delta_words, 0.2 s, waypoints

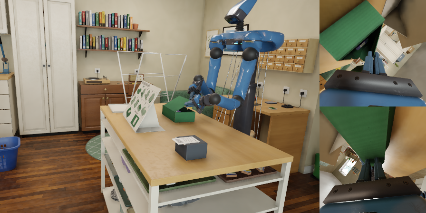R 254 333 1737, -28 61 -75, 73 64 25, 15. L 208 351 1650, -71 33 63, -55 -81 -20, 7. Base. Camera 1309, 1 22 98, 100 -5 0

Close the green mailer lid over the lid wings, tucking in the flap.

R left 10 down 21 near 3 tipaway 1 cw 4 tipright 1 close 1 L right 1 up 3 away 1 tipaway 1 tipleft 1 close 1 B500500500
